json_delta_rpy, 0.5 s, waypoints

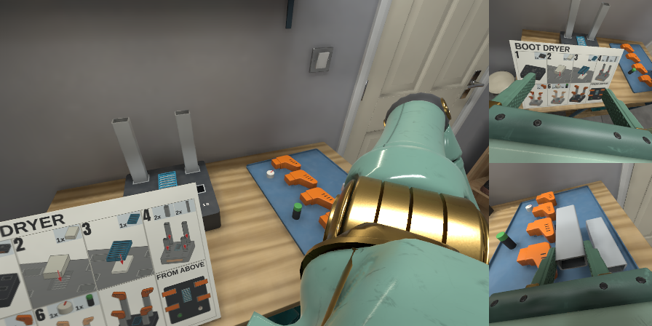R 17 -637 81, 73 -56 -40, -60 -80 1, 43. L 397 38 365, 45 -69 -57, -83 -56 3, 110. Base. Head -58 36. Camera 115 -75 561, 42 -69 -59, -85 -52 0

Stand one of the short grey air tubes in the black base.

{"right": {"position": {"x": 1.0, "y": -0.8, "z": 17.8}, "rotation": {"roll": 0.0, "pitch": -0.2, "yaw": 0.2}, "grip": 0.30}, "left": {"position": {"x": 0.2, "y": 0.0, "z": -0.3}}, "base": {"forward": 0.2, "left": 0.1, "turn_left": 0.0}}
